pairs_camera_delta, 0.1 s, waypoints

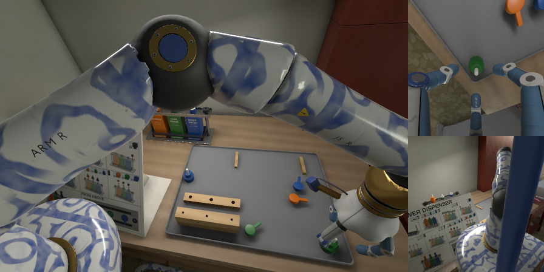R 297 216 403, 9 73 67, 95 -27 18, 62, tips 0 -39 147, 34 19 147, -34 19 147. Base. Camera 538, -9 -73 -68

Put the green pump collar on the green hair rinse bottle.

position x=+2 y=+13 z=+15 grip=-8 thumb thumb_x=+0 thumb_y=+4 thumb_z=+0 index index_x=-5 index_y=-3 index_z=-1 middle middle_x=+5 middle_y=-3 middle_z=-1 | base forward=+0 left=+0 turn_left=+0.0
